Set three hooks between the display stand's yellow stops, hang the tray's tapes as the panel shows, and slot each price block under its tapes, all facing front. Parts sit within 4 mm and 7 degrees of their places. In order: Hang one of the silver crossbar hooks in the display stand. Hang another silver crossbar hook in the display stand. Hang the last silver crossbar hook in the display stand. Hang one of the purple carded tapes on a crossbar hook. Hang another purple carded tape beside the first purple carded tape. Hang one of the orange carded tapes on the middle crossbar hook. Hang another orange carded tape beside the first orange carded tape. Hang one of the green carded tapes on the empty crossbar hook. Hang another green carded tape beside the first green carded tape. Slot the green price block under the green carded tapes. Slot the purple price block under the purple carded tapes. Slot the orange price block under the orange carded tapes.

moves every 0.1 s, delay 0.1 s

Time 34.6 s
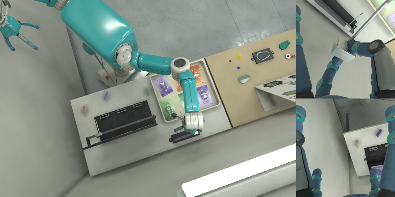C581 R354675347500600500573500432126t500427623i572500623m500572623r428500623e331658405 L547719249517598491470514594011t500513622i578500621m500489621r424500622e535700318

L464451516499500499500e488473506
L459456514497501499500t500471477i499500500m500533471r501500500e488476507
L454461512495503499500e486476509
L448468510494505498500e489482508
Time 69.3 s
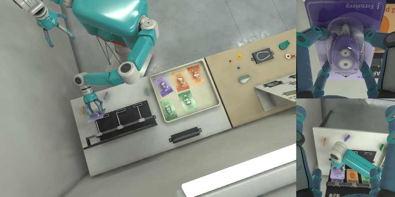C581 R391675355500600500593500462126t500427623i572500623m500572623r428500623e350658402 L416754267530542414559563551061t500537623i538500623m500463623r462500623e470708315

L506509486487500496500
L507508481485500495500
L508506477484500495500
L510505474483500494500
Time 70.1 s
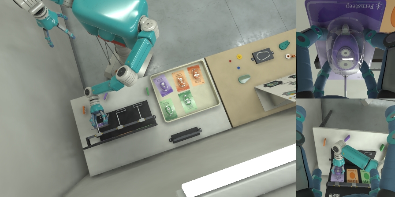C581 R391675355500600500593500462126t500427623i572500623m500572623r428500623e350658402 L423759248532494406569570520061t500537623i538500623m500462623r462500623e465723315

L502500495496500499500
hold
hold
L501499501
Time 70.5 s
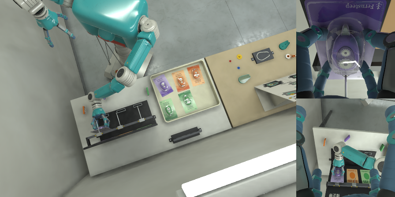C581 R391675355500600500593500462126t500427623i572500623m500572623r428500623e350658402 L424759243531483406572569512061t500537623i538500623m500462623r462500623e463727316

hold
Lt500493498i490500498m500510498r510500498
Lt500498500i496500500m500504500r503500500
Lt500501500i501500500m500499500r499500500
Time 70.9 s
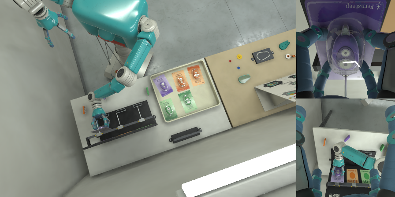C581 R391675355500600500593500462126t500427623i572500623m500572623r428500623e350658402 L424759243531484406572569512061t500537623i538500623m500462623r462500623e464727316

Lt500502500i502500500m500498500r498500500
Lt500503500i503500500m500497500r497500500
Lt500504500i504500500m500496500r496500500
Lt500512500i512500500m500488500r489500500
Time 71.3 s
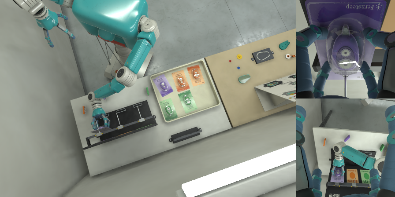C581 R391675355500600500593500462126t500427623i572500623m500572623r428500623e350658402 L424760243531484406572569512067t500540623i540500623m500460623r460500623e464727316

Lm500490500
Lm500492500
hold
hold
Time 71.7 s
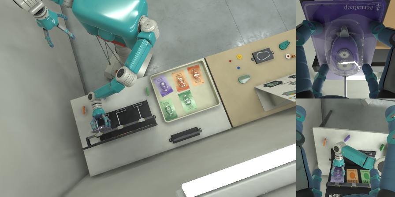C581 R391675355500600500593500462126t500427623i572500623m500572623r428500623e350658402 L424760243531484406572569512087t500551623i550500623m500450623r450500623e464727316

hold
L500499502
L499499505
L497499510e496496502
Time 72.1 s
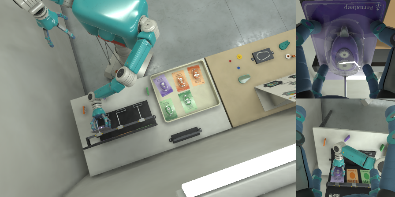C581 R391675355500600500593500462126t500427623i572500623m500572623r428500623e350658402 L424760243531484406571569512089t500552623i551500623m500449623r449500623e464727316

L495498516
L493498524
L491498529
L490498531
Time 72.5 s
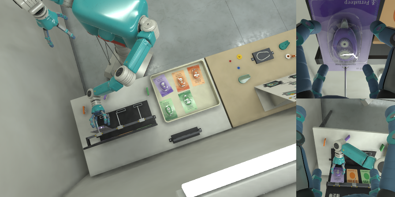C581 R391675355500600500593500462126t500427623i572500623m500572623r428500623e350658402 L422760250531484406572569512089t500552623i551500623m500449623r449500623e462725317

L491498531
L494498524502500499500
L498498515506500497500
L502498509511500494500e504485499
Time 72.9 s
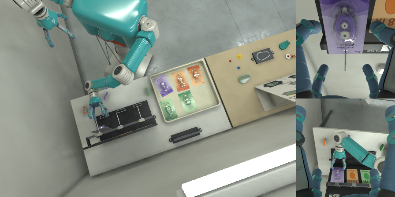C581 R391675355500600500593500462126t500427623i572500623m500572623r428500623e350658402 L418760262531485406572568513089t500552623i551500623m500449623r449500623e460724318

L505498506515501491500
L507497506519503488500
L509497506522504487500
L510497506523505486500
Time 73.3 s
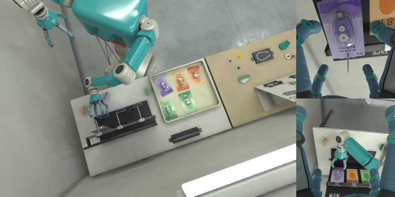C581 R391675355500600500593500462126t500427623i572500623m500572623r428500623e350657402 L420760265528502404581553525089t500552623i551500623m500449623r449500623e464716316

L511497507523507485500
L513497508522509485500e526473498
L516498508521511486500
L519498510521513486500
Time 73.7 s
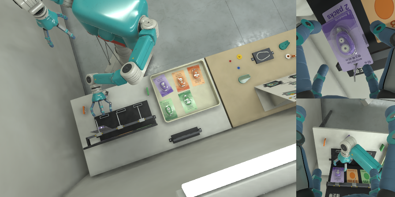C581 R391675354500600500593500462126t500427623i572500623m500572623r428500623e350657402 L425760268522530407593524530089t500552623i551500623m500449623r449500623e475705315

L521498511521515486500
L524499512519516487500
L526499512518517487500
L527499513517519488500
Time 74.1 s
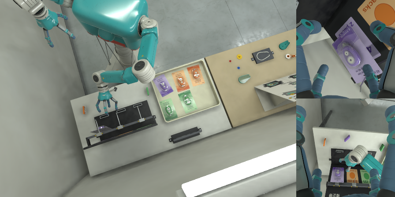C581 R391675355500600500593500462126t500427623i572500623m500572623r428500623e350658402 L434761273512555417599496512089t500552623i551500623m500449623r449500623e491696314

L529500513517520488500
L530501514516520488500e543489511
L530502514514521489500
L530502514513521490500
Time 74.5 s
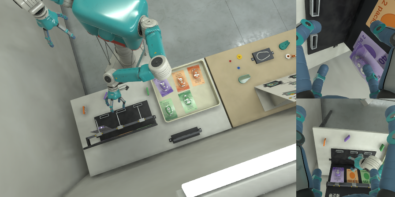C581 R392675355500600500593500462126t500427623i572500623m500572623r428500623e350658402 L446762279501574433596480479089t500552623i551500623m500449623r449500623e511691318

L530502513512520490500
L530503513511520490500
L529503514510519491500
L530503514509519492500
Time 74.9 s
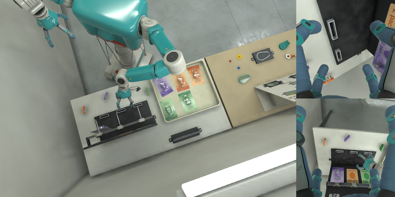C581 R391675355500600500593500462126t500427623i572500623m500572623r428500623e350658402 L459764286494586449580474446089t500552623i551500623m500449623r449500623e529690324

L530504513509519493500
L531505514509519493500
L531505514509519492500
L532505515508519493500
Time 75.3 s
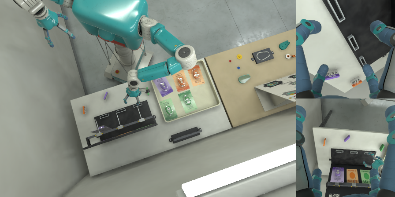C581 R391675355500600500593500462126t500427623i572500623m500572623r428500623e350658402 L472766292491593465558476422089t500552623i551500623m500449623r449500623e543693332

L534507516508520493500
L536508517508520493500
L537509517508520494500
L539510518507521494500
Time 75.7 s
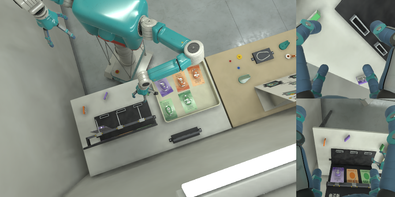C581 R392675355500600500593500462126t500427623i572500623m500572623r428500623e350658402 L487770299492598480531483406089t500552623i551500623m500449623r449500623e554698341

L542511520507522494500
L544511521507521494500
L545512521506520495500
L543512520505519496500
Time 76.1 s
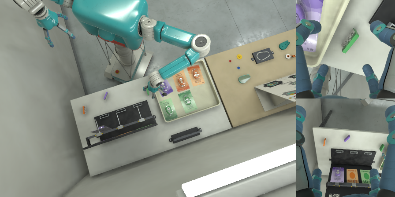C581 R392675355500600500593500462126t500427623i572500623m500572623r428500623e350658402 L505775308496600494498494400089t500552623i551500623m500449623r449500623e565704353

L540511518503517497500e516515534
L532508514502512497500e512515527
L523505510501508498500e507511519
L512502505
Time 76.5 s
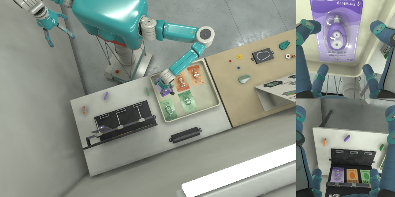C581 R392675355500600500593500462126t500427623i572500623m500572623r428500623e350658402 L522780317499600500474500403089t500552623i551500623m500449623r449500623e572710367

hold
hold
hold
hold
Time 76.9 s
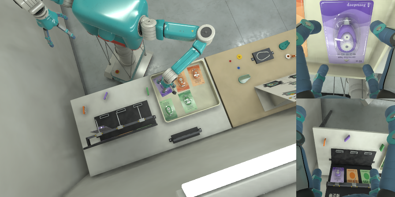C581 R391675355500600500593500462126t500427623i572500623m500572623r428500623e350657402 L525781318500600501471500404089t500552623i551500623m500449623r449500623e573712370

hold
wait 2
L497509504
L495519507
L496525506
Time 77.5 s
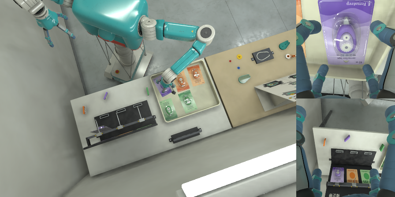C581 R392675355500600500593500462126t500427623i572500623m500572623r428500623e350657402 L524784319500600500471501404089t500552623i551500623m500449623r449500623e573711370

L498526503
L500520501
L500513500
L500506501
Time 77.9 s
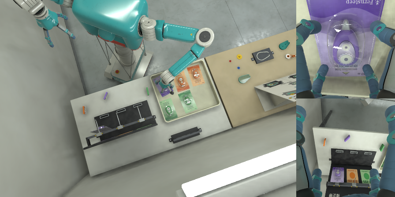C581 R391675355500600500593500462126t500427623i572500623m500572623r428500623e350657402 L524794320500600501471501404089t500552623i551500623m500449623r449500623e571709366

hold
hold
Lt500494500i496500500m500504500r504500500
Lt500487500i488500500m500512500r512500500
Lr512500500
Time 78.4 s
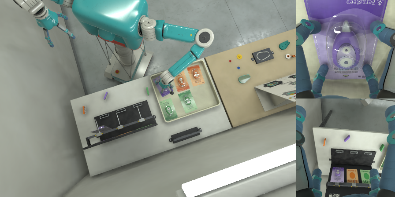C581 R391675355500600500593500462126t500427623i572500623m500572623r428500623e350657402 L524795320500600500471500404088t500551623i551500623m500449623r449500623e571709365

Lt500491500i489500500m500511500r511500500
Lt500497499i494500499m500506499r506500499
Lt500492498i487500497m500512497r512500497
Lt500486497i480500495m500519495r518500495
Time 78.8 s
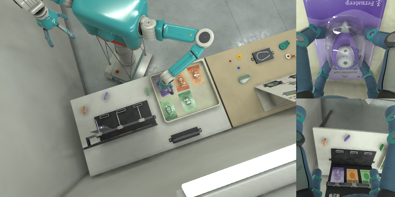C581 R392675355500600500593500462126t500427623i572500623m500572623r428500623e350657402 L524795320500600500471500404065t500540623i540500623m500461623r462500623e571709365

Lt500486497i480500495
hold
L500497500m500516496
L500495500
L500489500e501497504
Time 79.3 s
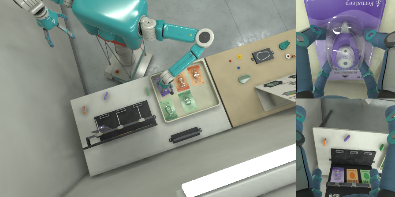C581 R392675355500600500593500462126t500427623i572500623m500572623r428500623e350657402 L524795320500600500471500404061t500538623i539500623m500463622r464500622e571709365

L500483501
L500477501
L500474501500499500500
L498479500500496500500
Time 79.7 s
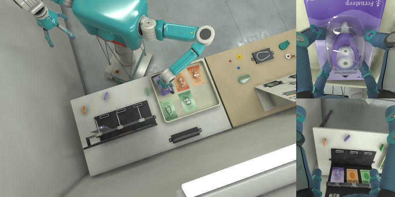C581 R392675355500600500593500462126t500427623i572500623m500572623r428500623e350657402 L524787320500600500471500404061t500538623i539500623m500463622r464500622e572709368

L495487498499492500500
L491491497498487500500
L489491496497482500500
L485490495496479500500
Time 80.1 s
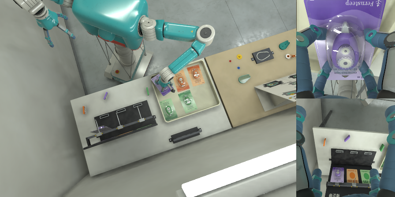C581 R392675355500600500593500462126t500427623i572500623m500572623r428500623e350657402 L521781319501600498486498401061t500538623i539500623m500463622r464500622e572709368

L482490494496477500500
L479490492495477500500
L476489491494478501500
L473488491494479501500
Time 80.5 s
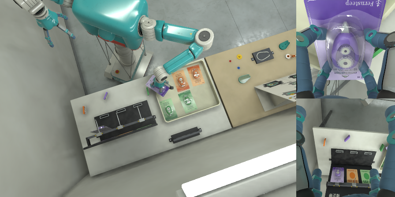C581 R392675355500600500593500462126t500427623i572500623m500572623r428500623e350657402 L512777315503600491520491403061t500538623i539500623m500463622r464500622e569706361

L471487490494480501500i481501495r516501496
L470487489493480502500i481501495r516501496
L468487489492480503500i481501495r516501496
L467488489492480503500i481502495r516502496
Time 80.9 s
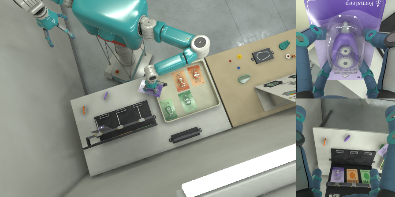C581 R391675355500600500593500462126t500427623i572500623m500572623r428500623e350657402 L500772310506598482549481415061t500538623i539500623m500463622r464500622e562702349

L467488488492480503500i481502495r516502496e471485471
L466488488492480504500i481502495r516502496
L465488488492480505500i481502495r516502496
L464489488491479505500i481502495r516502496
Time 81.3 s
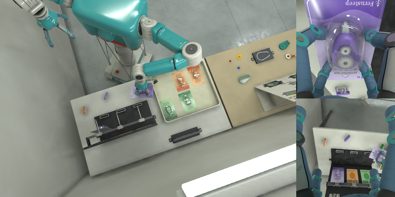C581 R391675355500600500593500462126t500427623i572500623m500572623r428500623e350658402 L485767304509595471573474436061t500538623i539500623m500463622r464500622e550696337

L464490488490479506500i481502495r516502496
L463490488489478507500i481502495r516502496
L464491488489477508500i481502495r516502496
L464492488489477509500i481502495r516502496e458492484
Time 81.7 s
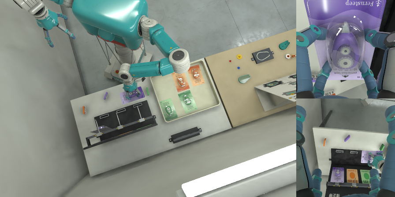C581 R391675355500600500593500462126t500427623i572500623m500572623r428500623e350658402 L468764298512591459591474468061t500538623i539500623m500463622r464500622e533692326

L464494488488477510500i481502495r516502496
L465495488488478510500i481502495r516502496
L466496489488478511500i481502495r516502496
L467497489487478512500i481502495r516502496
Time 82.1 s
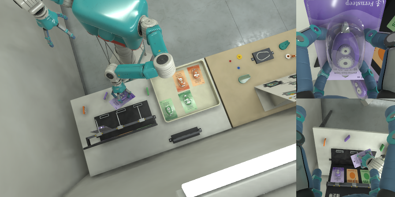C581 R391675355500600500593500462126t500427623i572500623m500572623r428500623e350657402 L453761292516584448599485505061t500538623i539500623m500463622r464500622e514690319

L469499489486478512500i481502495r516502496
L470501489486478513500i481503495r516502496
L470502489486479514500i481503495r516503496e461506498
L469503489486481514500i481503495r516503496e461509499
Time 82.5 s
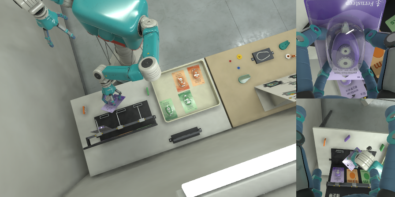C581 R391675355500600500593500462126t500427623i572500623m500572623r428500623e350657402 L439762286520575437592508538061t500538623i539500623m500463622r464500622e497692316

L469503489485481514500i481503495r516503496
L469505488484482515500i481503495r516503496
L470505487484484514500i481503495r516503496
L473504488486487512500i481503495r515503496
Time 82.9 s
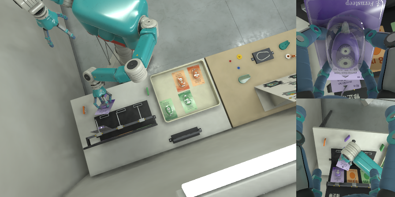C581 R391675355500600500593500462126t500427623i572500623m500572623r428500623e350657402 L425764280525563426574537556061t500538623i539500623m500463622r464500622e480698316

L476504490488489511500i481503495r515503496
L482503492491492509500i481503495r516503496
L486501494493495506500i481503495r516503496
L493500497496498503500i481503495r515503496
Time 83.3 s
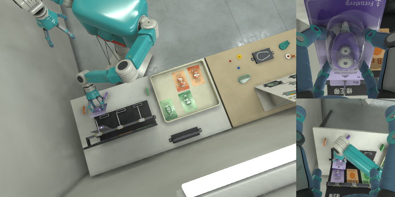C581 R391675355500600500593500462126t500427623i572500623m500572623r428500623e350657402 L415766275528554421558557559061t500538623i539500623m500463622r464500622e467705317

L498499500i481503495r515503496
Li481503495r515503496
Li481503495r515503496
Li481503495r515503496
Li481503495r515503496
Li481503495r515503496
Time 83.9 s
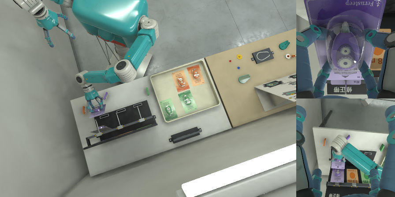C581 R391675355500600500593500462126t500427623i572500623m500572623r428500623e350657402 L414766275528553420556559558061t500538623i539500623m500463622r464500622e465707318

L501498501i481504495r515503496
Li481504495r515504496
Li481504495r515504496
Li481504495r515504496
L500498501i481504495r515504496
L501492499i481504495r515504496
L502481496499499499500i481504495m501515497r515504496e501489503
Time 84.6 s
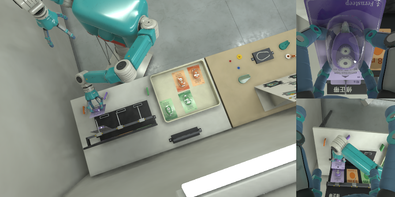C581 R391675355500600500593500462126t500427623i572500623m500572623r428500623e350657402 L414766275528553420556559558061t500538623i539500623m500463622r464500622e465707318

L502473494498499499500t500487496i481504495m501515497r515504496e502485504
L502470493498499499500i481504495m501515497r515504496e504486503
L503472493498499499500i481504495r515504496e503487503
L502479495t500487497i481504495m501515497r515504497
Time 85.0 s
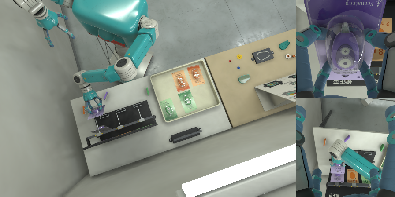C581 R391675355500600500593500462126t500427623i572500623m500572623r428500623e350658402 L415756272529551419556559557061t500538622i539500623m500463623r464500622e467701319

L502489496498499500500i481504495m501515496r515504496
L502497494496500499500i481504495m501515496r515504496
L503503493496500499500i481504495m501515496r515504496
L502504494497500499500i481504495m501515496r515504496
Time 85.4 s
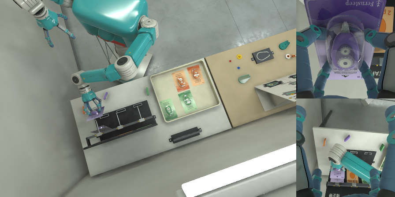C581 R391675355500600500593500462126t500427623i572500623m500572623r428500623e350658402 L416751269530547417556561556061t500538622i539500623m500463623r464500622e467699320

L502504494497500499500i481504495m501515496r515504496
L503505494495500498500i481504495m501515497r515504496
L504507491492500497500i481504495m501515497r515504496
L505508487488500496500i481504495m501515497r515504496
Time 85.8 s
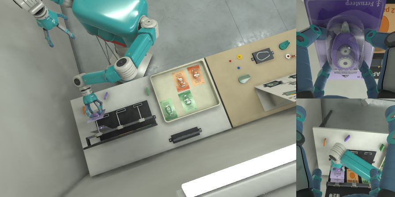C581 R391675355500600500593500462126t500427623i572500623m500572623r428500623e350658402 L417753266531542415558563552061t500538622i539500623m500463623r464500622e466701319

L506508485484500495500i481504495m501515496r515504496
L507508483482500494500i481504495m501515496r515504496
L507507481481500494500i481504495m501515496r515504496
L508505479479500493500i481504495m501515496r515504496
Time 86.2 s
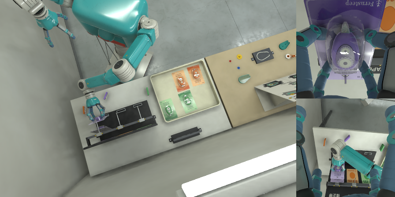C581 R391675355500600500593500462126t500427623i572500623m500572623r428500623e350658402 L419757259534519408563568537061t500538622i539500623m500463623r464500622e462708319

L507503482481500493500i481504495m501515496r515504496
L505502486485500495500i481504495m501515496r515504496
L504501491490500497500i481504495m501515497r515504497
L502500496495500498500i481504495m501515497r515504497
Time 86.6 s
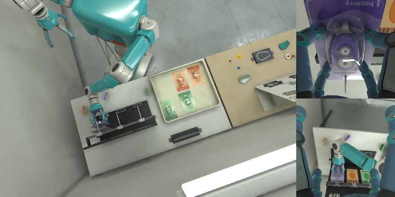C581 R391675354500600500593500462126t500427623i572500623m500572623r428500623e350658402 L422758251534490406569570518061t500538622i539500623m500463623r464500622e458719319

Li481504495m501515496r515504496
Li481504495m501515497r516504496
Li481504495m501515497r515504496
Li481504495m501514497r515504496
Li481504495m501514496r515504496
L500499501i481504495m501514496r515504496
L500499502i481504495m501514496r515504496e498497502
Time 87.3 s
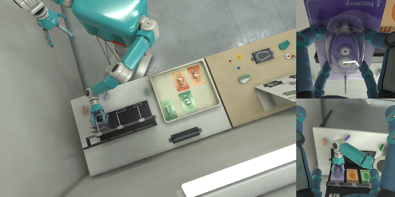C581 R391675355500600500593500462126t500427623i572500623m500572623r428500623e350658402 L422759249534485407571569514061t500538622i539500623m500463623r464500623e457721319

L500499503i481504495m501514497r515504496
L500499503i481504495m501515497r515504496
Li481504495m501515497r516504496
Li481504495m501515496r516504496
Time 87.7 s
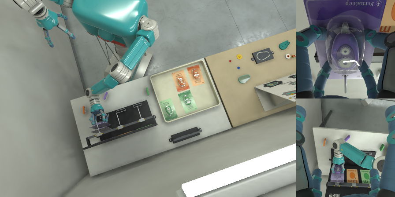C581 R391675355500600500593500462126t500427623i572500623m500572623r428500623e351658402 L422759250534485407571569515061t500538622i539500623m500463623r464500623e457720320

Li481504495m501515496r515504496
Li481504495m501515496r515504496
Li481504495m501515496r515504496
Lt500493499i490502499m500507499r508502499
Lt500501500i499500500m500501500r501500500
Lt500501500i501500500m500499500r499500500
Lt500503500i503500500m500497500r497500500
L500499501t500503500i503500500m500496500r497500500
Lt500508500i508500500m500491500r491500500
Lt500510500i510500500m500489500r487500500
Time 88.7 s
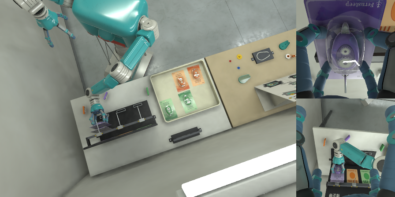C581 R391675355500600500593500462126t500427623i572500623m500572623r428500623e351658402 L422759250534486407571569515068t500541623i542500623m500460623r461500623e457720320

Lr489500500
Lt500505500
hold
hold
